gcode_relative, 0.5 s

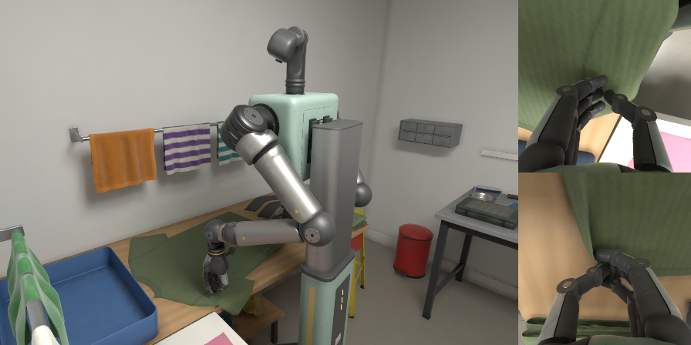R 232 -252 807, 2 0 -100, 100 0 2, 0, tips 0 0 140, 23 -3 142, 0 15 148, -23 -4 141. L 187 255 814, 3 0 -100, -100 0 -3, 0, tips 0 8 143, 23 -4 146, 0 -9 148, -23 -4 146. Base. Camera -517 906 1550, 59 -75 -30, -78 -62 1

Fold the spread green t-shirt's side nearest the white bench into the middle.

T1 G91 G1 X0.0 Y0.5 Z0.2
T1 M100 (ring) 0.0 -1.0 0.5
T2 G91 G1 X6.1 Y-17.9 Z1.5 A-0.3 B-0.3 C0.0 S87.7
T2 M100 (thumb) 0.0 33.8 -1.0
T2 M100 (index) 0.0 -34.5 -1.9
T2 M100 (middle) 0.0 -32.7 -2.0
T2 M100 (ring) 0.0 -34.9 -2.1
